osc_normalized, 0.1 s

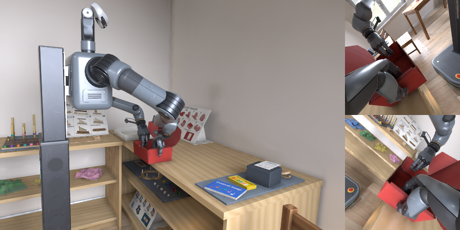R 425 -11 815, 2 1 -100, -1 100 1, 14, tips 17 32 122, 25 63 124, 6 62 123, -14 44 56. L 422 206 814, 5 0 -100, 1 100 0, 10, tips 16 -34 122, 25 -60 123, 6 -61 122, -14 -43 54. Base. Camera -182 -1169 1216, 51 85 -13, 86 -51 3

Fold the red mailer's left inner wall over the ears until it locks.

[0.000, 0.000, 0.000, 0.000, 0.000, 0.000, 0.75, 0.000, 0.000, 0.000, 0.000, 0.000, 0.000, 0.000, 0.000, 0.000, 0.000, 0.000, 0.000, 0.000, 0.000, 0.000, 0.000, 0.000, 0.000, 0.82, 0.000, 0.000, 0.000, 0.000, 0.000, 0.000, 0.000, 0.000, 0.000, 0.000, 0.000, 0.000, 0.000, 0.000, 0.000]
